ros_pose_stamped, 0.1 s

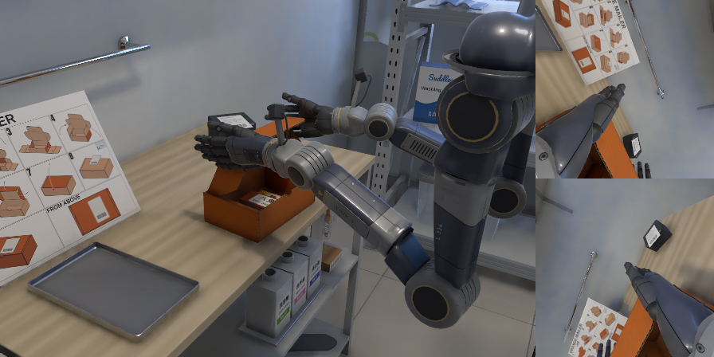R 562 -53 989, 66 74 11, 73 -61 -32, 28, tips 55 104 74, 26 141 100, 4 153 102, -18 145 97, -40 123 85. L 568 59 991, 57 -81 11, -80 -52 32, 30, tips 56 -104 74, 27 -143 96, 4 -153 102, -18 -144 98, -39 -123 85. Base. Camera -29 936 1372, 47 -77 -43, -85 -53 2
right_pose: {position: {x: 0.5615, y: -0.0529, z: 0.9893}, orientation: {x: -0.645, y: -0.169, z: -0.622, w: 0.410}}
right_gripper: {position: 0.0281}
right_thumb: {thumb_x: 0.0550, thumb_y: 0.1041, thumb_z: 0.0744}
right_index: {index_x: 0.0261, index_y: 0.1409, index_z: 0.1003}
right_middle: {middle_x: 0.0043, middle_y: 0.1534, middle_z: 0.1017}
right_ring: {ring_x: -0.0179, ring_y: 0.1451, ring_z: 0.0973}
right_little: {little_x: -0.0396, little_y: 0.1233, little_z: 0.0849}
left_pose: {position: {x: 0.5680, y: 0.0594, z: 0.9909}, orientation: {x: 0.633, y: -0.206, z: 0.598, w: 0.447}}
left_gripper: {position: 0.0298}
left_thumb: {thumb_x: 0.0556, thumb_y: -0.1036, thumb_z: 0.0745}
left_index: {index_x: 0.0270, index_y: -0.1435, index_z: 0.0965}
left_middle: {middle_x: 0.0041, middle_y: -0.1533, middle_z: 0.1023}
left_ring: {ring_x: -0.0178, ring_y: -0.1444, ring_z: 0.0977}
left_little: {little_x: -0.0388, little_y: -0.1226, little_z: 0.0855}
base: {forward: 0.0000, left: 0.0000, turn_left: 0.000}

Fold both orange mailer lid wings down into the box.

right_pose: {position: {x: 0.5495, y: -0.0462, z: 0.9796}, orientation: {x: -0.647, y: -0.171, z: -0.594, w: 0.446}}
right_gripper: {position: 0.0269}
right_thumb: {thumb_x: 0.0554, thumb_y: 0.1037, thumb_z: 0.0747}
right_index: {index_x: 0.0262, index_y: 0.1419, index_z: 0.0983}
right_middle: {middle_x: 0.0042, middle_y: 0.1528, middle_z: 0.1023}
right_ring: {ring_x: -0.0179, ring_y: 0.1448, ring_z: 0.0976}
right_little: {little_x: -0.0486, little_y: 0.1173, little_z: 0.0890}
left_pose: {position: {x: 0.5551, y: 0.0551, z: 0.9806}, orientation: {x: 0.636, y: -0.209, z: 0.567, w: 0.481}}
left_thumb: {thumb_x: 0.0558, thumb_y: -0.1041, thumb_z: 0.0745}
left_index: {index_x: 0.0270, index_y: -0.1436, index_z: 0.0964}
left_middle: {middle_x: 0.0041, middle_y: -0.1534, middle_z: 0.1022}
left_ring: {ring_x: -0.0174, ring_y: -0.1442, ring_z: 0.0979}
left_little: {little_x: -0.0476, little_y: -0.1154, little_z: 0.0911}
base: {forward: 0.0002, left: -0.0002, turn_left: 0.000}
